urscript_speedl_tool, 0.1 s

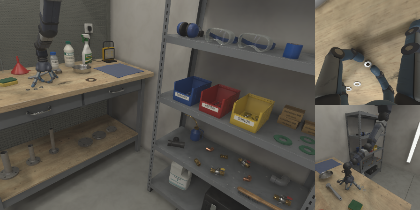R -724 537 1361, 0 100 0, 96 0 -27, 27, tips 0 -21 133, 110 0 133, 0 22 132, -112 0 132. Base. Camera 537, 4 42 91, 100 -9 0

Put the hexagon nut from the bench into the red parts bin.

speedl(in_tool([0.000, 0.000, 0.000, 0.00, 0.00, 0.00]), a=5)
rq_move(207)
set_thumb([0.000, -0.011, -0.005])
set_index([0.000, 0.000, 0.000])
set_middle([0.000, 0.000, 0.000])
set_ring([0.000, 0.000, 0.000])
set_base([0.000, 0.000, 0.00])
